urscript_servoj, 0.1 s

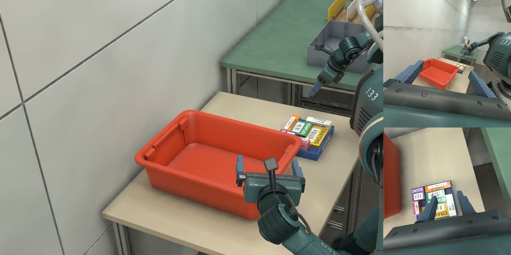R joints 65 119 -93 133 -123 38 44, 302 -480 178, 52 -12 -85, -22 -98 0, 48. L joints -3 50 43 113 -42 87 -54, 329 323 434, 27 -96 -7, -95 -26 -16, 110. Torso joints 378. Base. Camera 153 1324 1193, 27 -79 -54, -96 -28 -7
servoj([1.1385, 2.0752, -1.6151, 2.3209, -2.1413, 0.6574, 0.7693]) # right
rq_move(144) # right
servoj([-0.0448, 0.8801, 0.7498, 1.9767, -0.7302, 1.5202, -0.9413]) # left
rq_move(0) # left
set_torso([0.378])
set_base([0.000, 0.000, 0.0000])

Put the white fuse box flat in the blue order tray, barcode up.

servoj([1.2118, 2.1104, -1.7177, 2.3411, -2.3387, 0.5606, 0.8739]) # right
rq_move(52) # right
set_base([0.000, 0.000, -0.0003])
